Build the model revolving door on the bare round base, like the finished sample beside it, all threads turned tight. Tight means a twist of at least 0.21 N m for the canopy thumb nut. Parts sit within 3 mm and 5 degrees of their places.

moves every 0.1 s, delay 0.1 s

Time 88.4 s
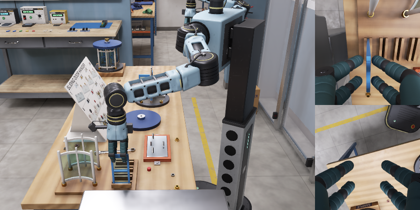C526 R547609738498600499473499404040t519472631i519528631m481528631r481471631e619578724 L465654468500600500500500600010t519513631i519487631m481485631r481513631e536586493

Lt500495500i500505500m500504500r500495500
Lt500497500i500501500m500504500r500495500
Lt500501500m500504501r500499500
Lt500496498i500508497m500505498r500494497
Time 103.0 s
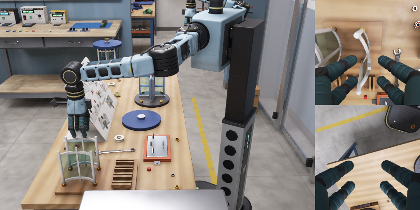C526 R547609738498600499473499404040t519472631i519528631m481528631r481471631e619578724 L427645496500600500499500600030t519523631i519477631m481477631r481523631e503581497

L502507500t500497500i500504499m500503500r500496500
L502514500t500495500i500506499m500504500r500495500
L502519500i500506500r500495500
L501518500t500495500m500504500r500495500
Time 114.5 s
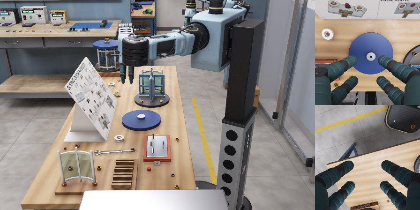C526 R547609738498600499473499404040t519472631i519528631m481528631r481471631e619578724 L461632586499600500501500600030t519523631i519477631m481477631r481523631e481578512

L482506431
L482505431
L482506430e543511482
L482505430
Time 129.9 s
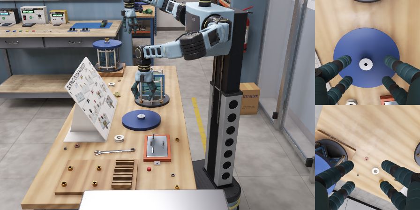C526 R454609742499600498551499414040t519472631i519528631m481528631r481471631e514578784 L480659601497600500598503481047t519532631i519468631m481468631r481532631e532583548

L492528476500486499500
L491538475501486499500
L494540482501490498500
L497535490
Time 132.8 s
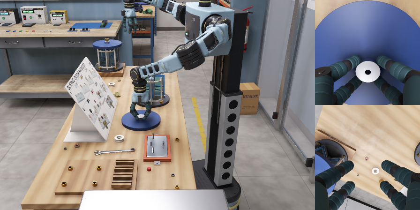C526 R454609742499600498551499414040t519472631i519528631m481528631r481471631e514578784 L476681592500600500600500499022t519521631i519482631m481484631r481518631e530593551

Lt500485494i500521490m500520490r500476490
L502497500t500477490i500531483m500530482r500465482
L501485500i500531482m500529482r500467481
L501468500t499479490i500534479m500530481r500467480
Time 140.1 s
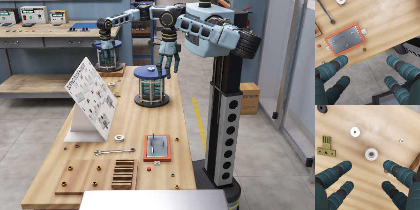C526 R421648703502600502454499589046t519469631i519531631m481531631r481469631e478584754 L508611554498600502539499592056t519536631i519463631m481464631r481536631e580578538

R484534480499453501500 L508494474
R485542481499454501500
R487552484499459501500 L502499497
R489558487498467501500
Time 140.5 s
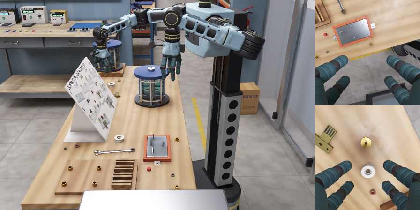C526 R416660696501600502415500552046t519469631i519531631m481531631r481469631e474589745 L510609545498600501530499595056t519536631i519463631m481464631r481536631e584579539

R494554492498479501500
R498544497498489501500
R500527500
hold
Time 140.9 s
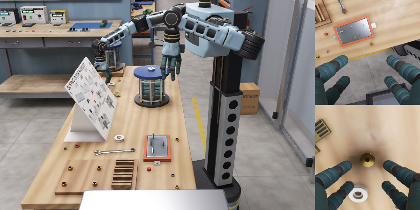C526 R413677694501600500405501530046t519469631i519531631m481531631r481469631e472597736 L510609544498600501530500595056t519536631i519463631m481464631r481536631e584579539

hold
R501500501
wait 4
L501499502
hold
R501499501
L500499502
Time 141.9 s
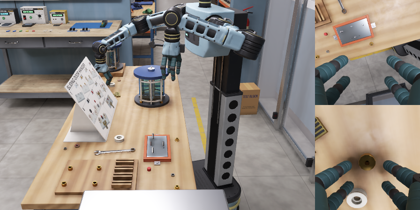C526 R413679694500600500405500530046t519469631i519531631m481531631r481469631e473599735 L510609545499600501530500595056t519536631i519463631m481464631r481536631e584579539

hold
hold
hold
R502506503t500511500i500489500m500488500r500512500
R503512505
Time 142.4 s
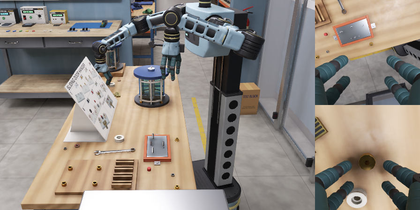C526 R413679694500600500405500530046t519469631i519531631m481531631r481469631e473599735 L510609545499600501530500595056t519536631i519463631m481464631r481536631e583579539

R503516505t500511500i500489500m500489500r500511500
R502515503t500506498i500490498m500490497r500510497
R501511502t500502500i500497500m500497500r500502500
Rt500505499i500493498m500493498r500507498
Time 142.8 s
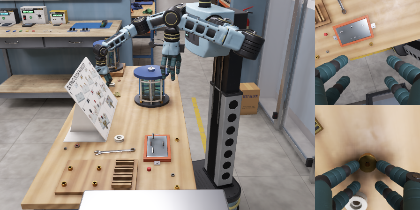C526 R413683695500600500404500530023t519481631i519520630m481518630r481482631e473601735 L510609545498600501530500595056t519536631i519463631m481464631r481536631e583579539

hold
Rt500507498i500490497m500494498r500507498
Rt500508498i500489497m500495498r500506498
Ri500488496m500495498r500505498
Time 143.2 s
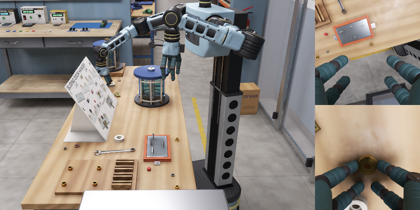C526 R414685695500600500404500530024t519480631i519521630m481512629r481488629e473601734 L510609545499600501530500595056t519536631i519463631m481464631r481536631e583579539

Rt500509497i500486496m500495498r500505498 L501499501
Rt500510497i500485495m500495498r500505498
Rt500511496i500484495m500496498
R501498501t500512496i500483494m500495498r500505498
R501485501t500510497i500484495m500497499r500503499
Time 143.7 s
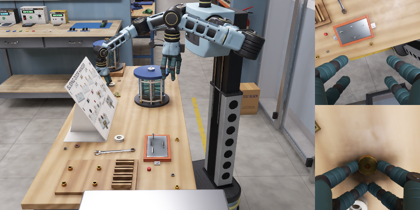C526 R414685695500600500404500530024t519481631i519521630m481507627r481494627e473601734 L510609545498600501530500595056t519536631i519463631m481464631r481536631e583579539

R502469501500499500500i500485495m500498499r500502499
R507451498500495500500t500509498i500486496m500499500r500501500
R515441494500489500500t500508498m500499500
R526439488500481500500i500487496m500501500r500499500
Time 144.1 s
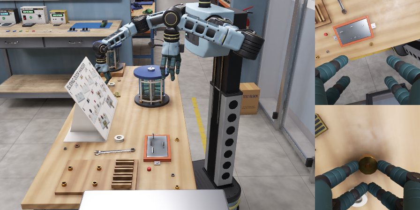C526 R414677694500600500404500528024t519481631i519521631m481507627r481494627e473598738 L510609545499600501530500595056t519536631i519463631m481464631r481536631e583579539

R536442483500473499500t500507498i500489497m500502501r500499500
R545450478500466499500t500506498i500490497m500503501r500497501
R550457475501461499500t500505498i500491497m500503501r500497501e502480511
R554462472501459499500i500491498m500503501r500497501
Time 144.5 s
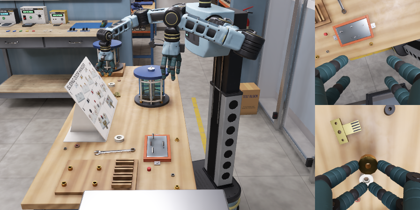C526 R424658689499600500400499502024t519481631i519521631m481509628r481492628e474589746 L510609545499600501530500595056t519536631i519463631m481464631r481536631e583579539

R555464472500457499500i500490497m500501500
R556465472500457499500t500508498i500487496m500497499r500503499
R556465472500457499500t500510497i500484494m500494497r500506497
R556464472500457499500i500483494m500493497r500507497
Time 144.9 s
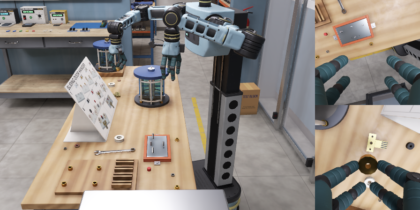C526 R441646679499600500410499456024t519481631i519521631m481510628r481490628e475584748 L510609545499600501530500595056t519536631i519463631m481464631r481536631e583579539

R556464472500456499500i500484494m500496498r500504498
R556464471500456499500t500509497i500485495m500499500r500501500
R556465471501456499500t500508497i500486495
R556466471501456499500t500508498i500487496m500500501r500500501
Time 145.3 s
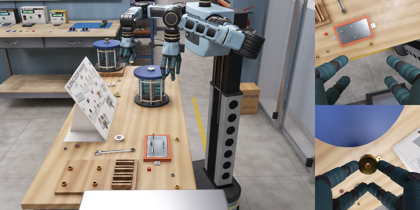C526 R459634669499600500442499418024t519481631i519521631m481507627r481494627e473580744 L510609545499600501530500595056t519536631i519463631m481464631r481536631e583579539

R555469472501457499500e492485468
R552486475500460499500t500507498e494490468
R545505478500466499500i500489497m500501500r500499500
R531523486500477499500t500506498i500490497m500502500r500498500
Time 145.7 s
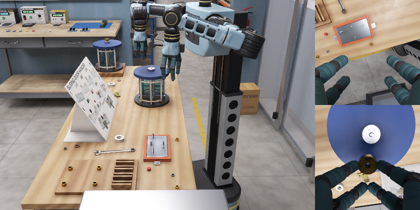C526 R476624659499600501487500401024t519481631i519521631m481508628r481493628e470575735 L510609545499600501530500595056t519536631i519463631m481464631r481536631e583578539

R516528493499487499500t500505499i500491498m500504501r500496501
R506522499499495499500i500492498
Ri500490497m500501500r500499500
Rt500507498i500489497m500499500r500501500
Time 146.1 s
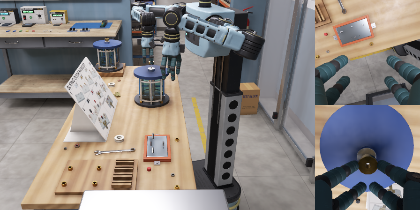C526 R483632655500600500508500400025t519480631i519521631m481511628r481490628e469578730 L510609545498600501530500595056t519536631i519463631m481464631r481536631e583579539

hold
hold
Rt500506498i500490497
Rt500505498i500491497m500501500r500499500
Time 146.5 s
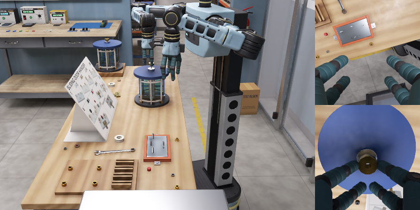C526 R484633655500600500508500400024t519480631i519521631m481510628r481491628e469579730 L510609545498600501530500595056t519536631i519463631m481464631r481536631e583579539

R500500502i500492498m500502501r500498501
Rt500505499
R501501502t500507499i500489497m500499500r500501500
R501502502t500508498i500487496m500497499r500503499
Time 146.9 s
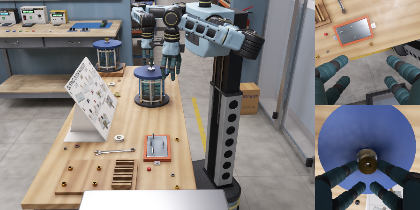C526 R483633655500600500508500400025t519480631i519521631m481511629r481489629e469579730 L510609545499600501530500595056t519536631i519463631m481464631r481536631e583579539

R501504501t500507498i500488497m500498499r500502499
R501506501t500505498i500491497m500501500r500499500
R501507501t500504499i500493498m500504501r500496501
R501506502t500503499i500495498m500505501r500495501
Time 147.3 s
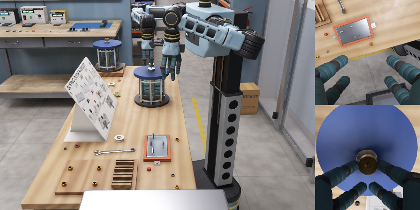C526 R484635655500600500508500400024t519480631i519521631m481510628r481491628e469580730 L510609545498600501530500595056t519536631i519463631m481464631r481536631e583579539

Rt500504499i500494498m500503501r500497501
R501501501t500506498i500492497m500499499r500501499
R501501501t500509497i500487496m500494498r500506498
Rt500510497i500485495m500492497r500508497
Rt500512497i500484495m500492497r500508497
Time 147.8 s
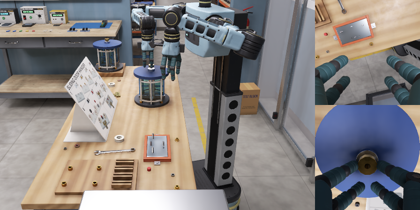C526 R483636655500600500508500400024t519480631i519520630m481512628r481489628e469580730 L510609545499600501530500595056t519536631i519463631m481464631r481536631e583579539

R501500501500501500500t500511497m500495498r500505498
R501500502500506500500t500509497i500486495m500499499r500501499
R501500503500513500500t500508497i500488496m500501500r500499500
R501501505500526500500t500507498i500490497m500503501r500497501
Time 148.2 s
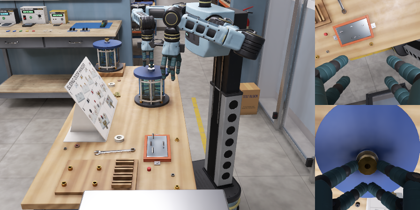C526 R483636655500600500507500400024t518480631i519520630m481507627r481494627e469580730 L510609545499600501530500595056t519536631i519463631m481464631r481536631e583579539

R502501507500538500500t500506498i500491497
R504500510500553500500t500508497i500489496m500500501r500500501
R506500511500564500500t500509497i500487496m500498499r500502499
R508500511500572500500t500511497i500485495m500496498r500504498
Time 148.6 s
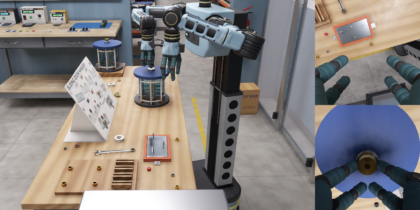C526 R484636657500600500469500405024t518480631i519520630m481509628r481491628e469581732 L510609545499600501530500595056t519536631i519463631m481464631r481536631e583579539

R510500510500574500500m500496498r500504498
R512500508500575500500e501498504
R513500505500575500500t501509497r500502499
R513500503500576500500t501508498i500486496m500499500r500501500
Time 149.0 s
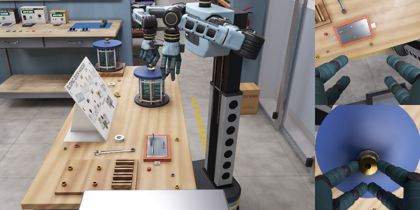C526 R486636660500600500409500458023t518481631i519521631m481507627r481494627e470581734 L510609545499600501530500595056t519536631i519463631m481464631r481536631e583579539

R513501500500576500500t500507498i500487496m500501500r500499500
R512500498500576500500t500506498m500501501r500499501
R511500495500575500500i500488497m500502501r500498501
R510500493500575500500t500505499i500489497
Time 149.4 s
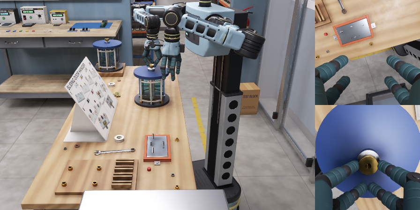C526 R490636659500600500410500543024t518481631i519521631m481508627r481493627e470581733 L510609545499600501530500595056t519536631i519463631m481464631r481536631e583579539

R508501492499575500500e498498488
R506501491499575500500
R504500490499575500500
R501500489500576499500i500490497m500501500r500499500
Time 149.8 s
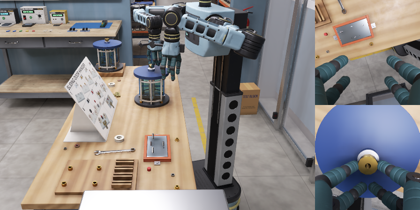C526 R493636656499600500474500596024t518480631i519521631m481509628r481492628e469581729 L510609545499600501530500595056t519536631i519463631m481464631r481536631e583579539

R498500489500576499500i500491497m500502500r500498500
R496501491500576499500m500502501r500498501
R494501492500575500500
R492501494500575500500t500507498i500490497m500499500r500501500
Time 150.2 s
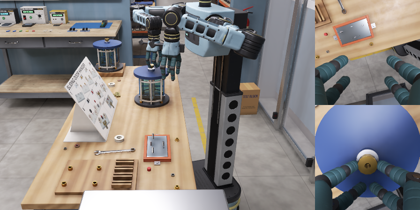C526 R492636653500600500557500583024t518480631i519521631m481511628r481490628e469581725 L510609545499600501530500595056t519536631i519463631m481464631r481536631e583579539

R491500496500575500500i499490497m500498499r500502499
R490500498499576500500
R490500500499572500500
R493500502499552500500
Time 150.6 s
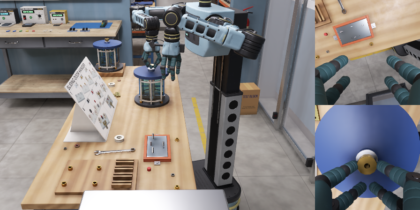C526 R489636651500600500599500511024t518479631i519520630m481510628r481491628e468582724 L510609545499600501530500595056t519536631i519463631m481464631r481536631e583579539

R497500502500528500500t500509497i499490497m500499500r500501500
hold
Ri499489497m500499500
hold
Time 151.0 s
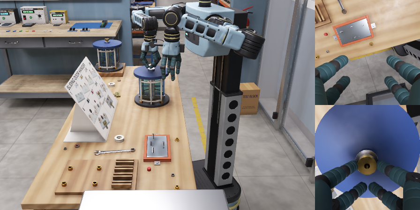C526 R487636651500600500594500466024t518480631i519520630m481509628r481492628e469582725 L510609545499600501530500595056t519536631i519463631m481464631r481536631e583579539

R501500501
R499500502499513500500
R496500504499536500500e500497506
R494500506500552500500
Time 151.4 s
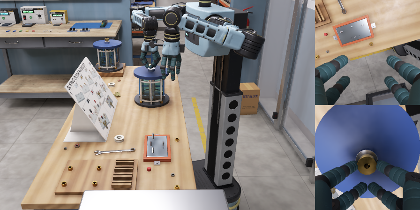C526 R486636651500600500591500460024t518479631i519520630m481508627r481492628e469582725 L510609545499600501530500595056t519536631i519463631m481464631r481536631e583579539

R494500507500554500500
R496500506500542500500
R498500504499525500500
hold
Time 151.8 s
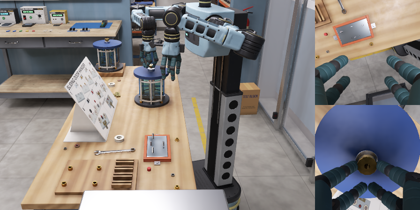C526 R484636653500600500556500417024t518480631i519520631m481508627r481492628e469581727 L510609545499600501530500595056t519536631i519463631m481464631r481536631e583579539

hold
R501500501500500500500
hold
Rt500506498i499492498
R501500501500497500500t500502499i500497499
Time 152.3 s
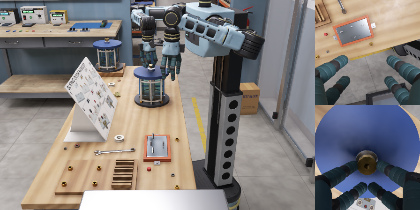C526 R484636653500600500552500415024t518480631i519520631m481508627r481492628e469581728 L510609545499600501530500595056t519536631i519463631m481464631r481536631e583579539

R502500500500493500500t500499500i500501500m500501500r500499500
R503500499500483500500t500497500i500503500m500503500r500497500
R505500498500472500500t500495500i500505500m500506500r500494500
R507500497500456500500t500493500i500508500m500513502r500486502
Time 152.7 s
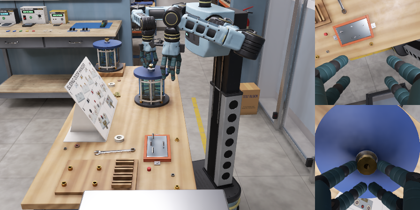C526 R484636652500600500558500419028t518478631i519521631m481509628r481491628e469581727 L510609545499600501530500595056t519536631i519463631m481464631r481536631e583579539

R509500496500443500500t500495500i500504500m500514503r500485503
R511500497500433500500t500499500m500512503
R512500499499429500500r500493502
R512500501499428500500m500504501r500496501
